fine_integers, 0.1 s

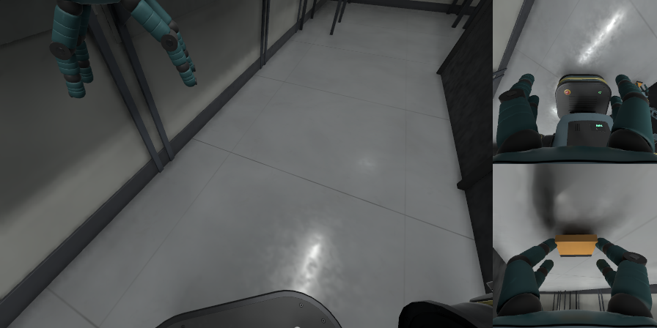R 85 -582 44, 52 -12 -84, 21 98 0, 53, tips 18 -32 131, 19 37 132, -19 43 131, -19 -43 131. L 417 68 659, 0 0 -100, 0 -100 0, 112, tips 19 66 131, 19 -66 131, -19 -66 131, -19 66 131. Base. Head -11 49. Camera 128 -17 790, 65 -13 -75, -20 -98 0
8506,-58170,4413,2754,25637,-844,5265,1838,-3228,13136,1857,3657,13172,-1857,4260,13105,-1857,-4264,13108,41740,6799,65918,-31407,-27,6,11170,1857,6609,13105,1857,-6608,13104,-1857,-6608,13104,-1857,6613,13102,0,0,0,-2006,8489

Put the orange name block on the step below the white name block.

8475,-57861,4442,2747,25630,-831,3778,1834,-2131,12976,1857,2068,12952,-1857,4342,13094,-1857,-4268,13103,41740,6821,65918,-31425,-27,6,11170,1857,6609,13105,1857,-6608,13104,-1857,-6608,13104,-1857,6613,13102,-5,3,1,-2002,8468
